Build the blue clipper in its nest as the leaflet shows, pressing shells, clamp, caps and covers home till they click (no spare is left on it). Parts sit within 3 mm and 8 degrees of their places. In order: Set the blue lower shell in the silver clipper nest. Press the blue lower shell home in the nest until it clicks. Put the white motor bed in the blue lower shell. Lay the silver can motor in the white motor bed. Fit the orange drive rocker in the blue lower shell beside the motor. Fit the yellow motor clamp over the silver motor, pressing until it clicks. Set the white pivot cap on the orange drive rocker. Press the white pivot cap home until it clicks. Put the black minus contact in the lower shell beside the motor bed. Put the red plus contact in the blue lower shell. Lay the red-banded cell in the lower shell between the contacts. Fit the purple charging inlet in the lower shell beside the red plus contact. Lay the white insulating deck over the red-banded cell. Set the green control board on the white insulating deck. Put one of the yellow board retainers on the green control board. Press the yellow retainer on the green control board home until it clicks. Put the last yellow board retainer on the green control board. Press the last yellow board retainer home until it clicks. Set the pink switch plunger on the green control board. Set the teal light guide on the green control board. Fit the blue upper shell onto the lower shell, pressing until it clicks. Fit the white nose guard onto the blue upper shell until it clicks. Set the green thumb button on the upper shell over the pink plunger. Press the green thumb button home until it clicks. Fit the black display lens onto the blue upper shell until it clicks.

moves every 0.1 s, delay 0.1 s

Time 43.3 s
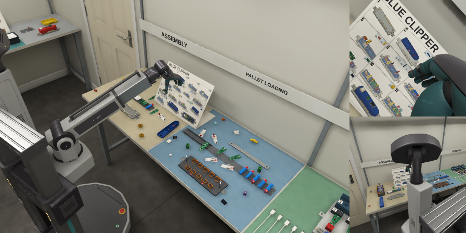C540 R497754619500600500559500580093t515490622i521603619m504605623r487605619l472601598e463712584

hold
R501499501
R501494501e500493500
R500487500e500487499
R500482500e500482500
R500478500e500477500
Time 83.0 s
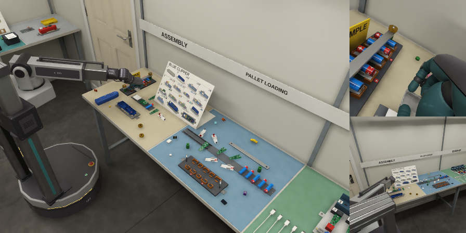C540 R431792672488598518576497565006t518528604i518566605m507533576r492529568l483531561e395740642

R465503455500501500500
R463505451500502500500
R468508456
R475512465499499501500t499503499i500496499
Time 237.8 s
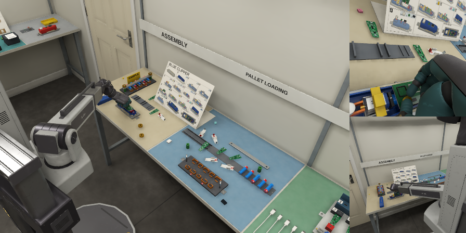C540 R417800633500599517600501495000t517537604i519557604m506534581r492530573l482532566e385745598

R501503500
R501504500
R501505500
hold
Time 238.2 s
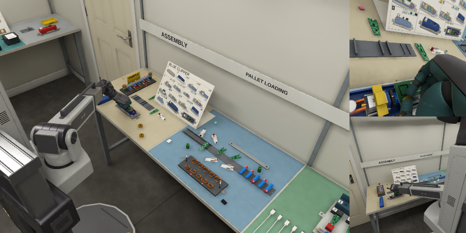C540 R417801633500599516600501495000t517537604i519557604m506534581r492530573l482532566e385747598

hold
Rt500500499
Ri500499500
Rt500499500i500501500r500500501
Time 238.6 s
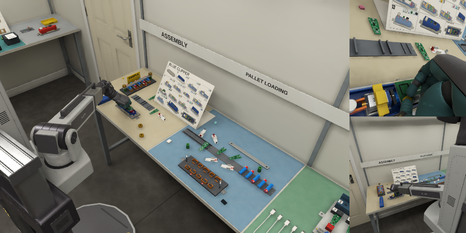C540 R417802633500599517600501495000t518537604i519557604m506534581r492530573l482532566e385747598

Rr500500501
Rr500500499
Rt500498500i499503501m500500501r500501500l500500501
Rt500495500i499506501m500501503r500500502l500500502
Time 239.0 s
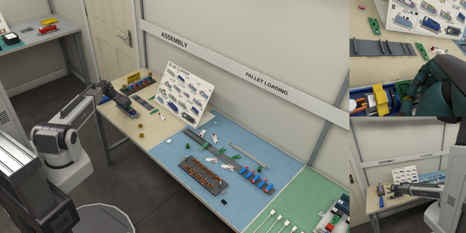C540 R417802633500599516600501495000t518536604i519558604m506534581r492530574l482532566e385747598

Ri499506501r500501503
Rm500501503l500501502
Rm500501503r499501502l500501502
Rl500501503
R501499500l500500502
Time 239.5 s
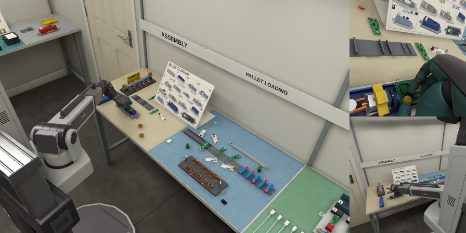C540 R417802633500599517600501495004t518531604i518564605m506536586r491532578l482532569e385747598

R501498500
R501497500496500500500
R501497500492500500500
R501498500490500500500
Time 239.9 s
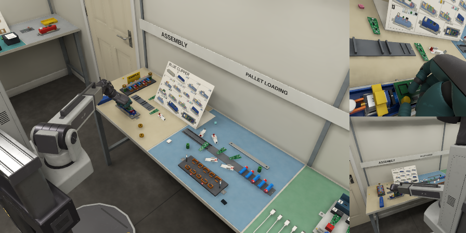C540 R417801632500599511600500495004t518531604i518564605m506536586r491532578l482532570e385746601

R501499500489500501500
R501499500492500501500
hold
hold
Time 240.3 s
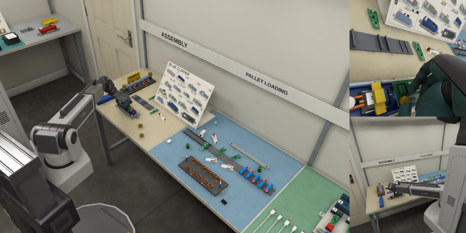C540 R417800632500600500600500495004t518531604i518564605m506536586r491532578l482532570e385745606

Rt500501500
Rt500504500i501496499
Rt500505500
Ri501495499
Ri500496500
Rt500502500i500496500
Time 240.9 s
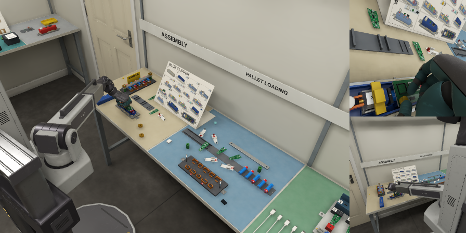C540 R417800632500600500600500495000t518536604i519560604m506536586r491532578l482532570e385745605

Ri500496499
Rt500503500i501495499
Rt500503500i501496499
Rt500503500
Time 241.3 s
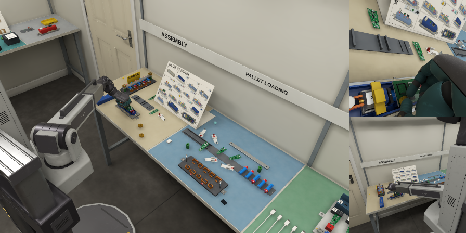C540 R417800632500600500600500495000t518538604i520554603m506536586r491532578l482532570e385745605

Rt500503500
R501502500t500503500
R501504500
R501506500t500503499
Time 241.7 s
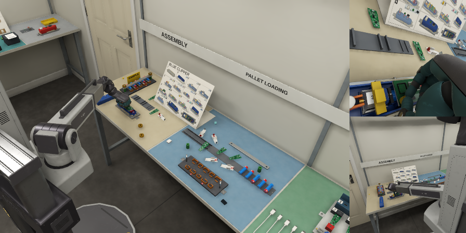C540 R417801632500600500600500495000t517541604i520553603m506536586r491532578l482532570e385745605

R501507499t500502500
R501509500
R501511500
R502512500
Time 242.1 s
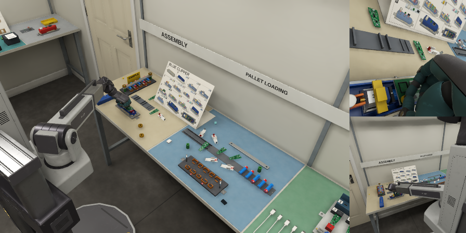C540 R416802632500600501600500495000t517542602i520553601m506536586r491532578l482532570e385746606

R502514499
R502516499t501498502
R502517499t501504499i500495498m500500498r500499497l501500498
R502500500t502510496i501491496m500498496r501499496l502499496
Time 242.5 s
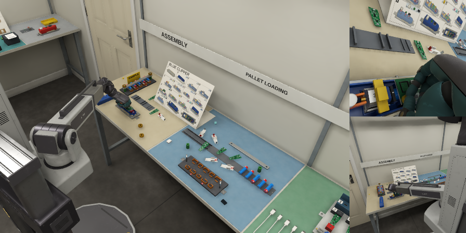C540 R416803632500600501600500495000t517541599i520552599m506536586r491532578l482532570e385747606

Rt503513495i502490495m500498496
Ri502490494m500498496r500499496l502499496
Rt503514493i502489493m500498496r500499496l501499496
Rm500499496r500499496
